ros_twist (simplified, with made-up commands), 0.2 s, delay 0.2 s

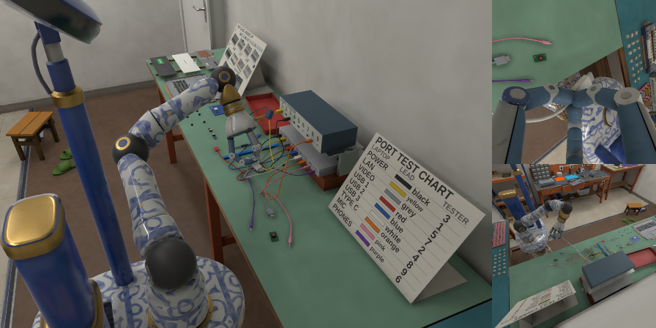R 353 251 1069, 13 -57 -81, -75 -59 29, 0, tips 0 -9 133, 5 3 132, -8 6 134. Base. Camera 28 -630 1722, 27 78 -57, 94 -34 -3

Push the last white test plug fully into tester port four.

twist: {linear: {x: 0.000, y: 0.000, z: 0.000}, angular: {x: 0.00, y: 0.00, z: 0.00}}
gripper: {position: 0.005}
thumb: {thumb_x: 0.000, thumb_y: 0.000, thumb_z: 0.000}
index: {index_x: 0.000, index_y: 0.000, index_z: 0.000}
middle: {middle_x: 0.000, middle_y: 0.000, middle_z: 0.000}
cmd_vel: {linear: {x: -0.006, y: 0.089}, angular: {z: 0.01}}
